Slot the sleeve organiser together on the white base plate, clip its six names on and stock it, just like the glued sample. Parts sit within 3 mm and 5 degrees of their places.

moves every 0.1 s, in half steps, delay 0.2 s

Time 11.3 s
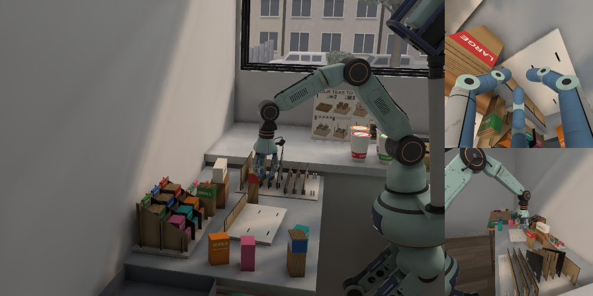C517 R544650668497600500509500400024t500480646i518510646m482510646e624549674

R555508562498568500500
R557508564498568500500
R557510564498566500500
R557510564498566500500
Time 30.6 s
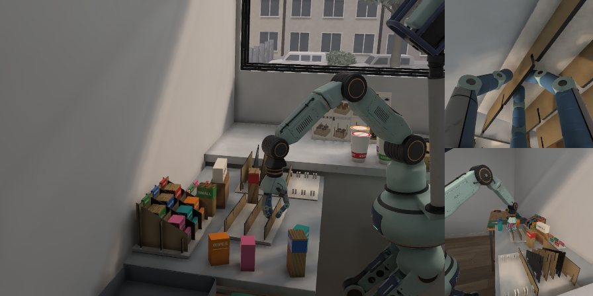C517 R548673625501600500405501530018t500482646i514509647m486508646e613561655

R500444500
R502442502
R502454500
R500468500
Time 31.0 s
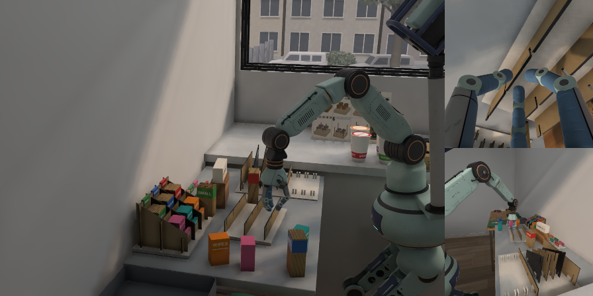C517 R548665625501600500405501530020t500482646i515509647m485509647e616558656

R498482500
hold
hold
hold
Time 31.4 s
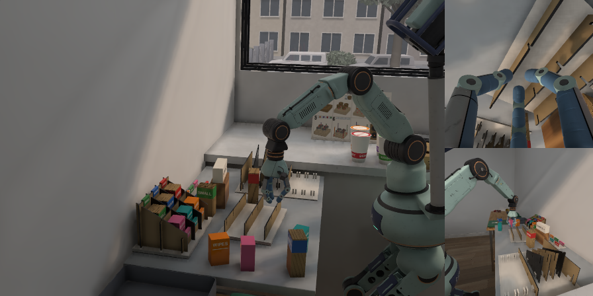C517 R548657626501600500405501530020t500482646i516509647m485509647e618556657

B502500500
B512502502
B527505504
R494504499 B541508505
B551510506
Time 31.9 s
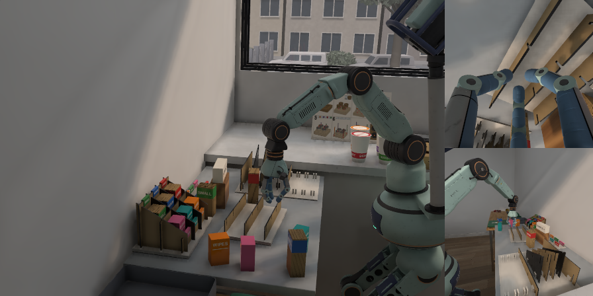C517 R547657625501600500405501530020t500482646i516509647m485509647e617556656

B555511507
B554511507
B546510506
B534507505
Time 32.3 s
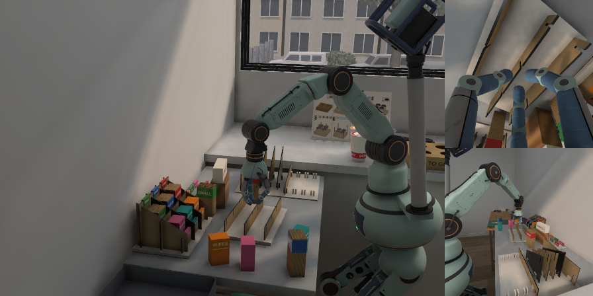C517 R527657621501600500404501528020t500482646i516509647m485509647e597555653

B520504503
hold
hold
hold
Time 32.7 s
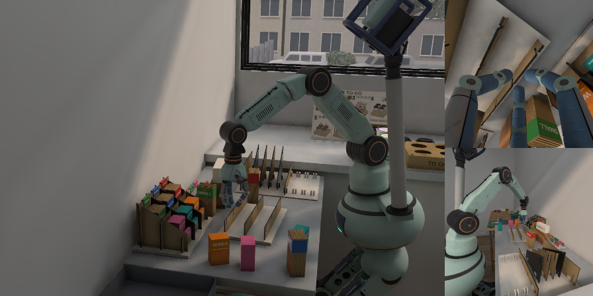C517 R510658617502600500404502527020t500482646i516509647m485509647e581556650

hold
hold
hold
hold
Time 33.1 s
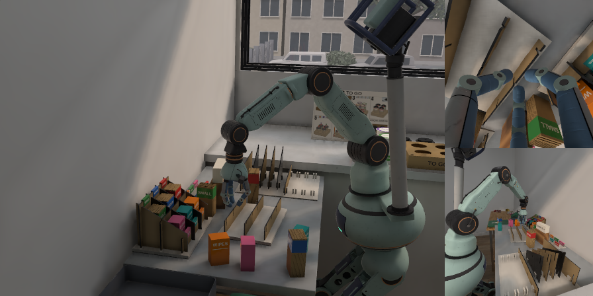C517 R512657617501600500404501527020t500482646i516509647m485509647e581556650

R502480504500508500500t500498500i502501500m497502500
R504460516500520500500
R512454551500536500500
R521462586500552498500
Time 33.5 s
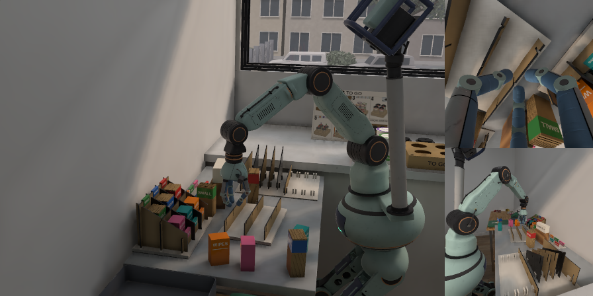C517 R512656617501600500404501529020t500481646i516509647m484509647e582555651

R523474604500562498500
R525488604502564498500
R524494598502564498500
R524496594502566498500
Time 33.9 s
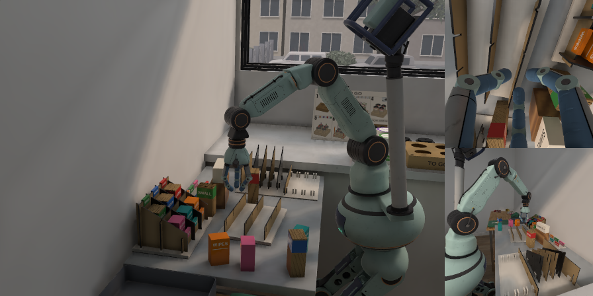C517 R515648633502600499421502561025t500480646i517510647m482510647e589547659

R521496590502566498500
R521496586502566498500
R521496584504566498500
R520498582504566498500
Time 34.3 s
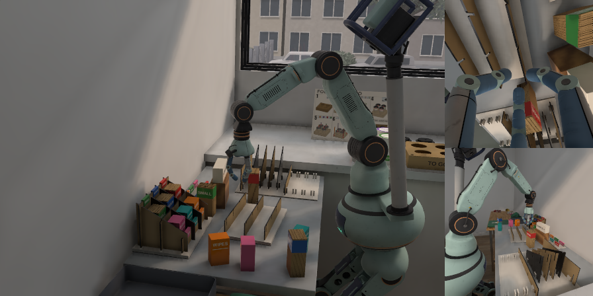C517 R520647651503600499454502589025t500480646i517510647m482510647e595543667

R519496582502566498500
R520496582502566498500
R520496582504566498500
R518496580504564498500
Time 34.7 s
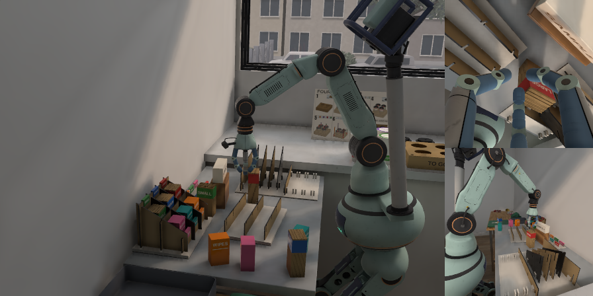C517 R525646672504600499508501600025t500480646i517510647m482510647e599540672

R519498582504566498500
R520498582504566498500
R521496584504566498500
R521496586504566498500
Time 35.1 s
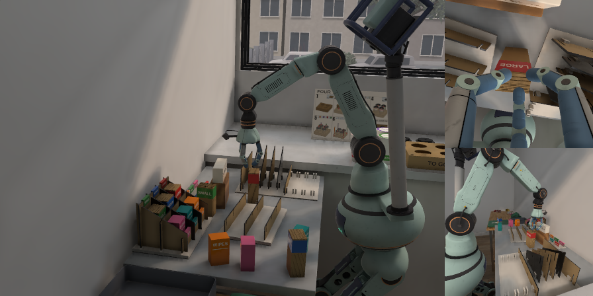C517 R529645689505600498555499584025t500480646i517510647m482510647e601539677

R521496590504566498500
R524496592506566497500
R524496598506566497500
R525496602504564498500
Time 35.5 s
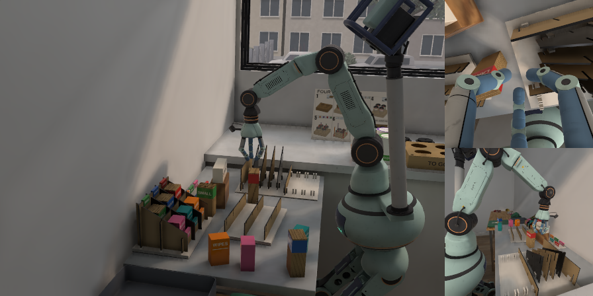C517 R533645706505600498585497552025t500480646i517510647m482510647e602539682

R526496612504564498500
R526500608506556497500
R518514576504542498500
R511528541504526499500
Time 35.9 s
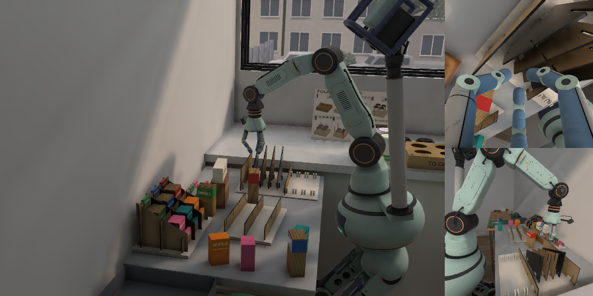C517 R539644727506600497600494505025t500480646i517510647m482510647e601541689

R504522516502512500500
hold
hold
hold
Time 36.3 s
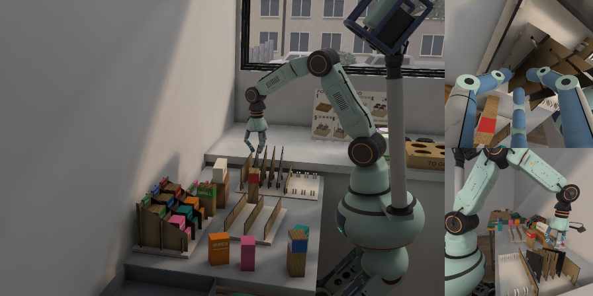C517 R542647742507600498597493477025t500480646i517510647m482510647e598544695

R498508502
R498518502502498498500
R498532502
R498542500
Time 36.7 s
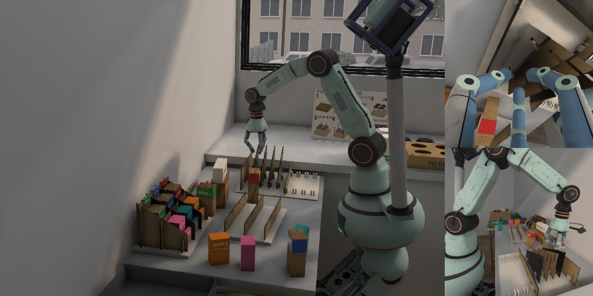C517 R542648742507600498597493477025t500480646i517510647m482510647e598544695

R498538500
R498526500
R500514500
hold
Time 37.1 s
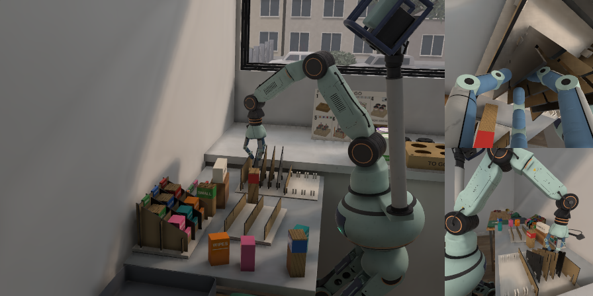C517 R542656742508600499597492478025t500480646i517510647m482510647e595547697

hold
hold
Rt500505500i496498500m504498500
hold
Rt500505500i496497500m504497500
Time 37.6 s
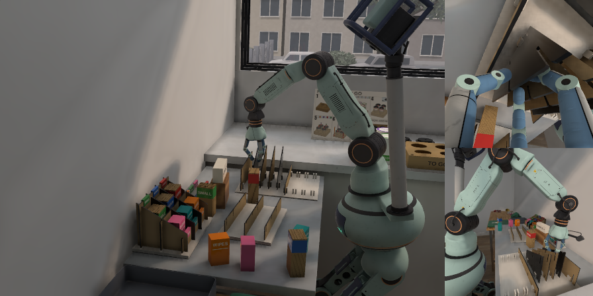C517 R542657742508600499597492478024t500480646i517510647m482510647e594547698

Rt500505500i496497500m504497500
Rt500505500i496497500m504497500
Rt500505500i495498500m505498500
Rt500503500i495497500m505498500
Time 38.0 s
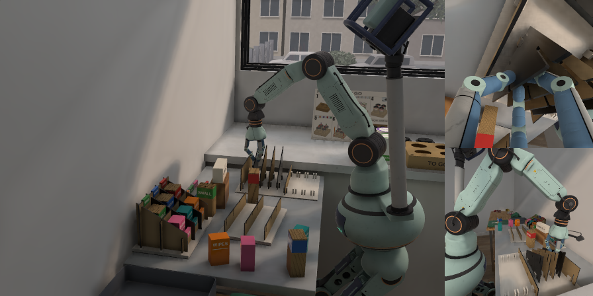C517 R542657742508600499597492478012t500487646i513507647m487507647e594547698

Rt500499500i495497500m503498500
Ri494496499m500499499
Rt500506497i494496496m506496496
Rt500516492i484490488m516490489
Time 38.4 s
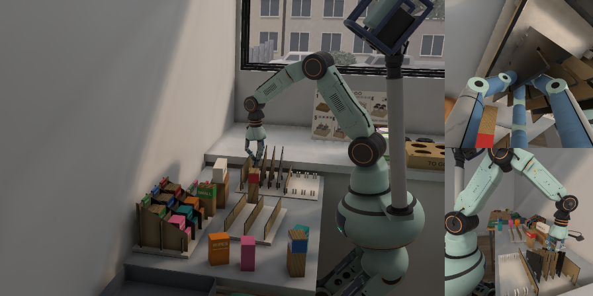C517 R542657742508600499597492478006t500487647i508505648m491506647e594547698

Rt500523487i477485480m525485481
R500494500t500524485i475484477m526484478
R500482500i475484478m525485479
R500468500
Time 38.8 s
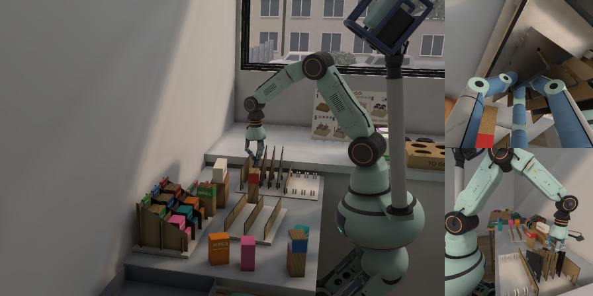C517 R542657742508600499597492478000t500490646i505504646m494504645e594547698

R500458500
R502434498500496500500
R501400496500486500500
R497382480498476500500
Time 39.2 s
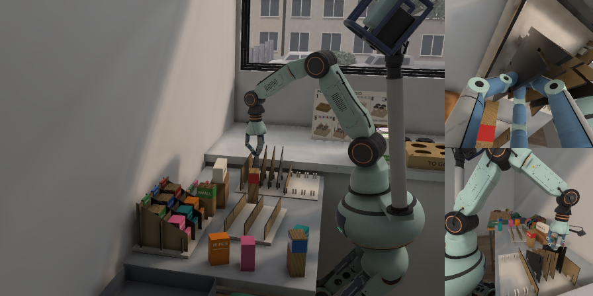C517 R542650742508600499597492478000t500490646i505504645m494504645e596545696

R494382454498470502500
R488404423498466502500
R484438391498464500500
R480470374498460500500
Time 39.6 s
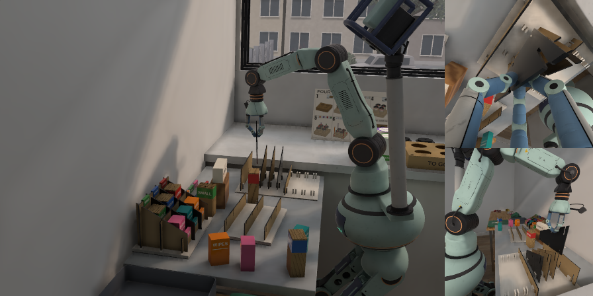C517 R541625735506600500600494496000t500490646i505504645m494504645e605539689

R479492366498458502500
R479502364496456502500
R480504361496454502500
R479504366496454502500
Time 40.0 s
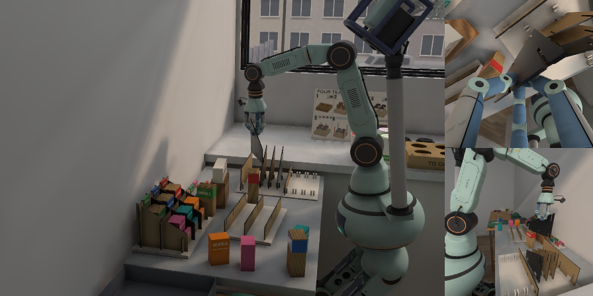C517 R537619712505600501597495522000t500490646i505504645m494504645e612535679

R478506362498454502500
R479506364498454502500
R479506364496454502500
R479506364496456502500
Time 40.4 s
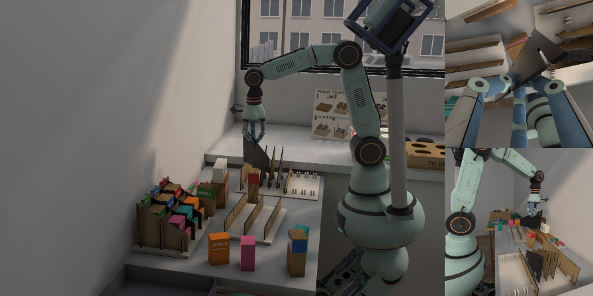C517 R532620679503600502581496558000t500490646i505504645m494504645e614534674

R478506362498458502500
R479508364498460502500
R479514364498462500500
R480538376498464500500
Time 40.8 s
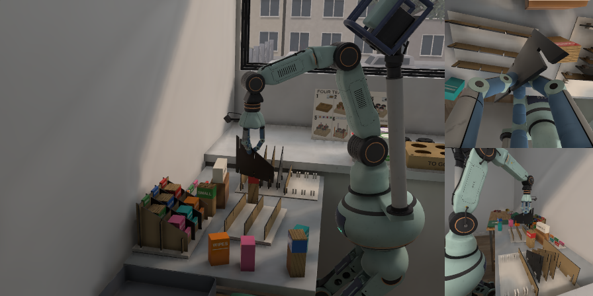C517 R528621650501600503559497581000t500490646i505504645m494504645e610535669

R483572399498468500500
R488584435498476502500
R494576469498484502500
R499550490498492500500
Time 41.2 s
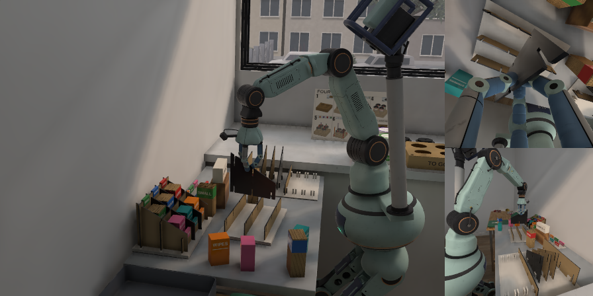C517 R524631626501600503537497593000t500490646i505504645m494504645e600540660

R500522498
hold
hold
R501506504498498500500
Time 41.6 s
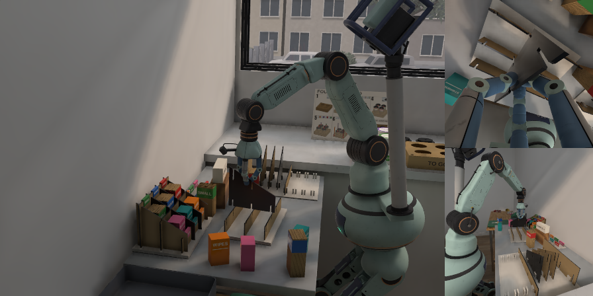C517 R524640623500600502531498595000t500490646i505504645m494504645e596543657

R501516506496498501500
R501534504496498501500
R500550502496500501500
R500556500498500500500
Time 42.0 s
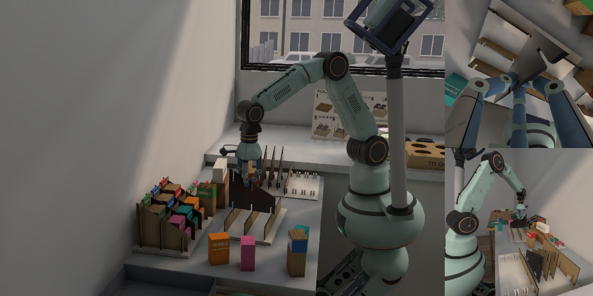C517 R524642624500600500531500595000t500490646i505504645m494504645e596543658

R500552500
R500542500
R500526500
hold
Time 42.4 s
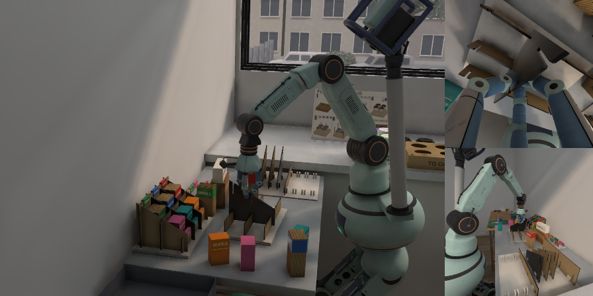C517 R524654624500600499530501595000t500490646i505504645m494504645e592545657

R500504500
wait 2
R500502500t500517490i481488485m519488486
Rt500506497i493495496m507496496
Rt500499500i501500500m499500500
Rt500497500i503501500m497502500
Rt500496500i504502500m496502500
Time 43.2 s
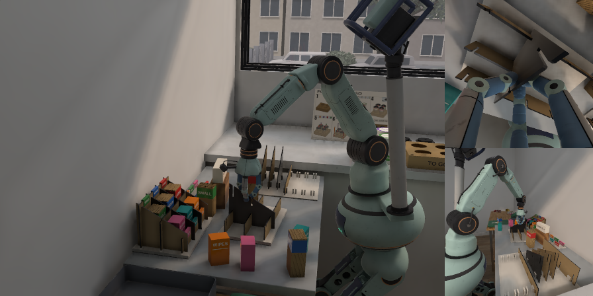C517 R524656624500600499530501595000t500490646i505504645m494504645e591546656

R500500500t500493499i508504500m494503500
Rt500494500i508504501m494503501
Rt500497500m495502501
Ri503501500m497501501
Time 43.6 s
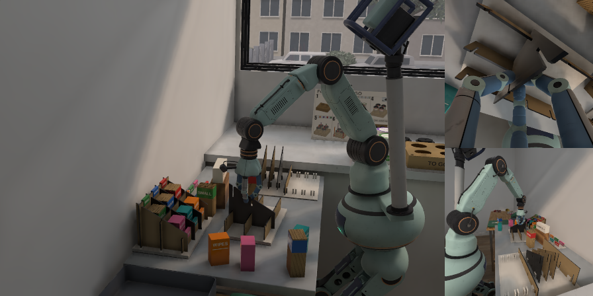C517 R524656624500600499530501595008t500486646i508506646m491506645e591546656

Rt500501500i501500500
hold
R500488500t500498500i503501500m497502500
R500464500
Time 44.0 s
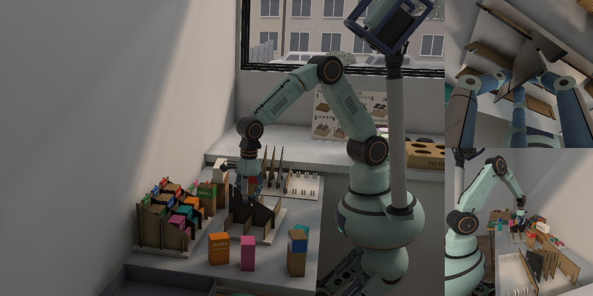C517 R524656624500600499530501595019t500481646i515509646m485509646e591546656

R502438514500506500500
R508418535500516498500
R516426566500528498500
R523460598500534498500
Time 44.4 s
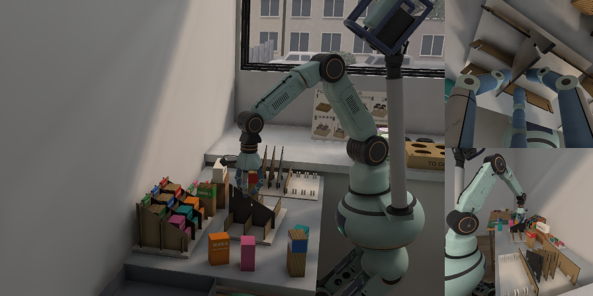C517 R524649625500600499532501595024t500480646i517510646m483510646e594544658

R527488620501540496500
R528502625501544496500
R528506625501546496500
R528504625501548496500
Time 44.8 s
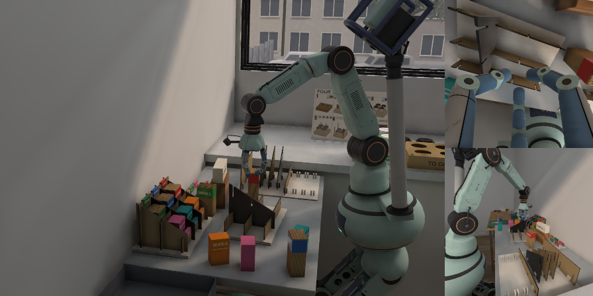C517 R529639644501600498554501584025t500479646i518510646m482510646e604538666

R528504627503552496500
R530506627503552496500
R530506627503552496500
R529506629503552496500
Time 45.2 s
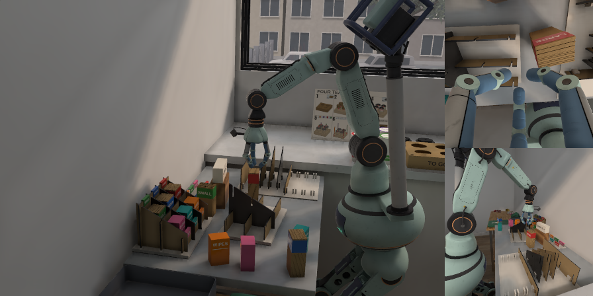C517 R534639668503600498577499563025t500479646i518510646m482510646e610535673

R528506627505550495500
R528506627505550495500
R529506629505548495500
R528506627505544495500
